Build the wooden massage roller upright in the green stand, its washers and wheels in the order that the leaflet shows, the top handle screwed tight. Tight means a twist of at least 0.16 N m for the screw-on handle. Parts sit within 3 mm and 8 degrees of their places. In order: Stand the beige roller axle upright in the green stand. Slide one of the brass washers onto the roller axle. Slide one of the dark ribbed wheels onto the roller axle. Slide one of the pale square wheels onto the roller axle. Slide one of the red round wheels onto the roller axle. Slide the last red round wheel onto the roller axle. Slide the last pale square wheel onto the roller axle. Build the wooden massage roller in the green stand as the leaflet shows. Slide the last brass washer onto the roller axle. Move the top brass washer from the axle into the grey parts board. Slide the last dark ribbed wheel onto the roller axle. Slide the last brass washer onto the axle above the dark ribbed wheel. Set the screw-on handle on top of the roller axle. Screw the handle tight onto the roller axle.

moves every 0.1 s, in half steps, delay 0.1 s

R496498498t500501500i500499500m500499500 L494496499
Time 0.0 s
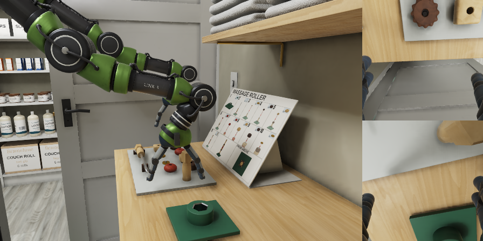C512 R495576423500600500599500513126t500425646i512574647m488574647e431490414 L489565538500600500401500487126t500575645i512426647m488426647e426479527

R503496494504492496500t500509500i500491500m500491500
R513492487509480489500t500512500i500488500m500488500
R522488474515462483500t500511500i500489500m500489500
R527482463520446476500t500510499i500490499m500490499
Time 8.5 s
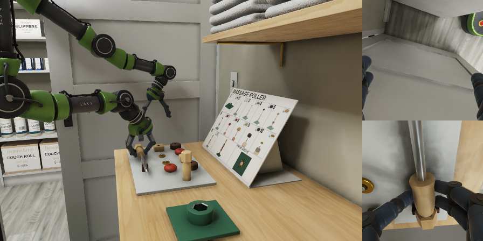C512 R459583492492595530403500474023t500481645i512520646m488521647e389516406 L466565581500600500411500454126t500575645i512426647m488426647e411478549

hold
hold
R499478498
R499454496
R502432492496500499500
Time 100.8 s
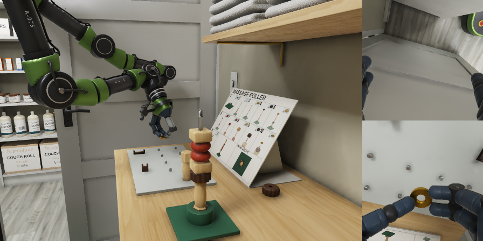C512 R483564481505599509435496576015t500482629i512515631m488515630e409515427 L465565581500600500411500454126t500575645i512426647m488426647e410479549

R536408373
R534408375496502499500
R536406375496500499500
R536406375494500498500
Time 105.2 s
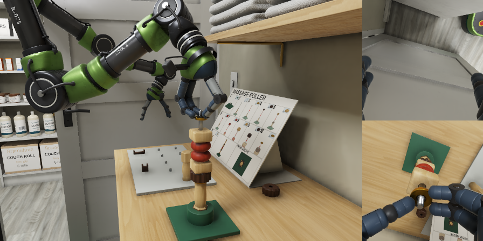C512 R510527390505600499435504576015t500482628i512515631m488515631e420514411 L466565581500600500411500454126t500575645i512426647m488426647e410479549

R496494501t500498500i500502500m500502500
R498490501t500497500i500503500m500503500
R495472503t500494500i500508500m500508500
R488458507502496501500t500488501i500513500m500514500
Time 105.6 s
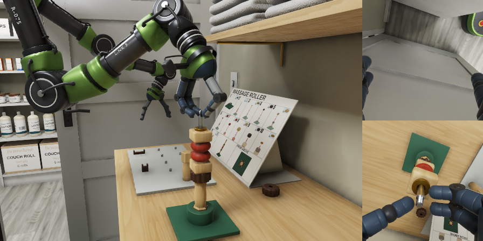C512 R510527390505600499435505576018t500481629i512516631m488516631e420514411 L466565581500600500411500454126t500575645i512426647m488426647e410479549

R463466529507488498500t500491501
R435490555513478497500t500494500
R410524579518470496500
R398546593520464495500t500499500
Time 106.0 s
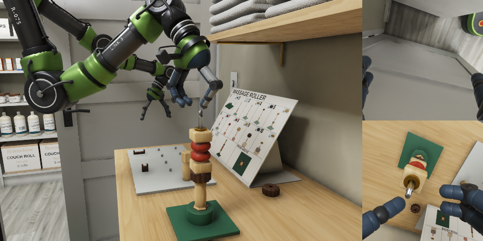C512 R505522394506600502431503572041t500471630i512528631m488529631e417514412 L466565581500600500411500454126t500575645i512426647m488426647e410479549

R399560603524460494500
R416564610527456493500
R468558611529454493500
R523552606529452493500
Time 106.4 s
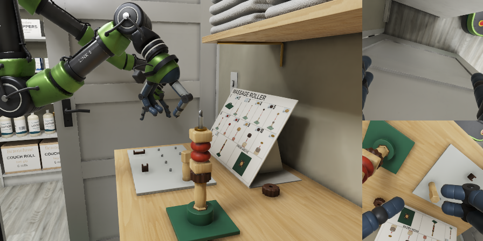C512 R489531412507598516416497554043t500470629i512529631m488530631e393517414 L465565581500600500411500454126t500575645i512426647m488426647e410479549

R565552590524460494500
R580558573520470495500
R567570560513480497500
R547578550509488498500
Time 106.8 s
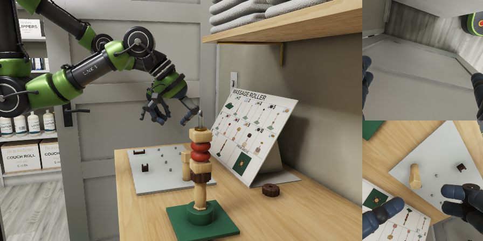C512 R495541429504595532405494531043t500470629i512529631m488530631e395517414 L465565581500600500411500454126t500575645i512426647m488426647e411478549

R526578542505494497500
R514568533
R505544520
hold
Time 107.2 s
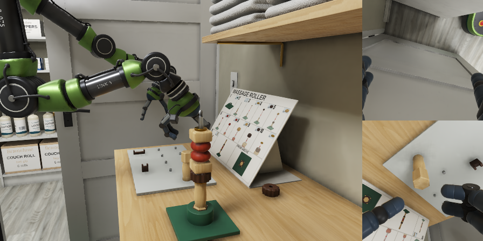C512 R502554437503593535403493525043t500470629i512529631m488530631e398517414 L466565581500600500411500454126t500575645i512426647m488426647e410479549

hold
hold
R499500498
R498502499
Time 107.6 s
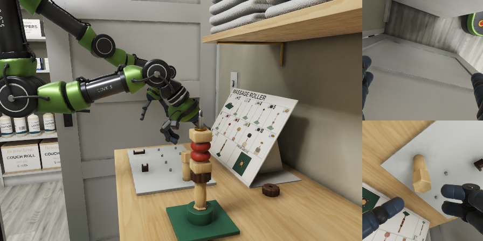C512 R502557438503593536403494525043t500470629i512529631m488530631e398517414 L466565581500600500411500454126t500575645i512426647m488426647e410479549

R498520506
R500540515
R501558521
R502562523
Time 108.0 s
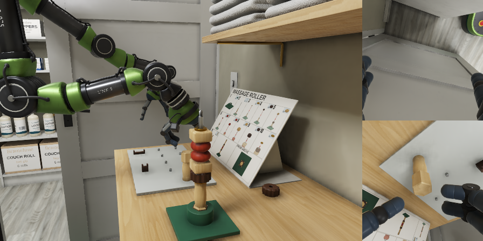C512 R502560439503593536404494525043t500470629i512529631m488530631e398517414 L465565581500600500411500454126t500575645i512426647m488426647e410479549

R502556521
R502546517
R499528510
hold
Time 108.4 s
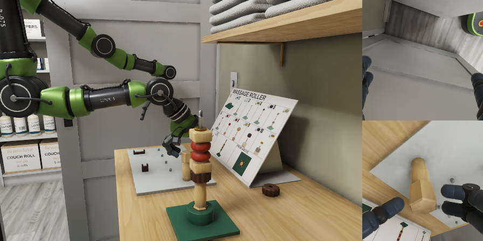C512 R503570443503593536403493525043t500470629i512529631m488530631e398517414 L466565581500600500411500454126t500575645i512426647m488426647e410479549

hold
hold
R498500499t500504500i500496500m500496500
Rt500505500i500495500m500495500
Rt500505500i500495500m500495500
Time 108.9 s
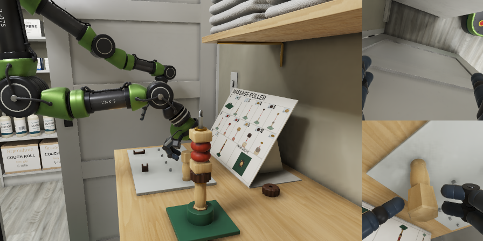C512 R503572444503593536404494525041t500470629i512529631m488529631e398517414 L465565581500600500411500454126t500575645i512426647m488426647e410479549

R498500499t500505500i500495500m500495500
Rt500505500i500495500m500495500
Rt500505500i500495500m500495500
Rt500502500i500495500m500495500
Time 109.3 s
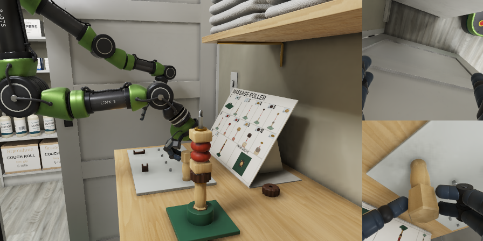C512 R503572444503593536404494525029t500477629i512523631m488523631e398517414 L466565581500600500411500454126t500575645i512426647m488426647e410479549

R498496499t500502499i500499499m500499499
R498484499t500505497i500497498m500497498
R498468499t500509495i500495497m500495497
R499444498t500509495i500494497
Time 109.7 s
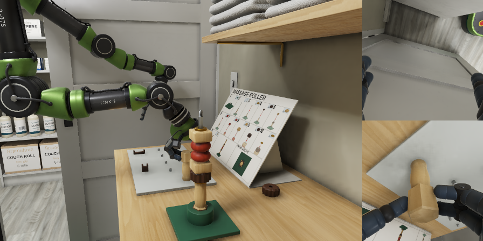C512 R503572444503593536404494525026t500478630i512521631m488521631e398517414 L466565581500600500411500454126t500575645i512426647m488426647e410479549

R498422493t500505498i500495498m500497499
R501394480i500494498
R504374464
R506364448t500505498
